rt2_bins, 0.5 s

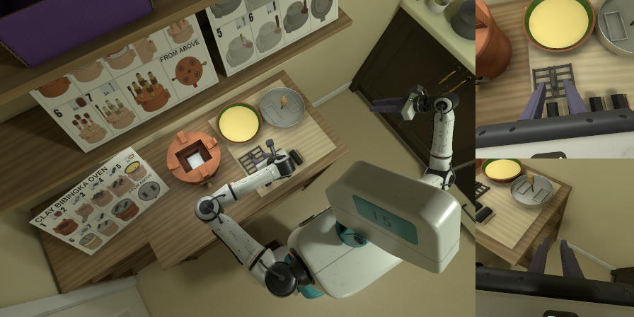R 393 -493 194, 60 29 -74, 42 -91 -1, 26. L 466 32 90, 48 2 -88, 5 -100 0, 40. Base. Camera 180 310 1229, 28 -16 -95, -51 -86 0

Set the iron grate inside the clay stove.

0 128 128 128 128 128 128 203 140 132 103 128 128 130 176 128 128 128
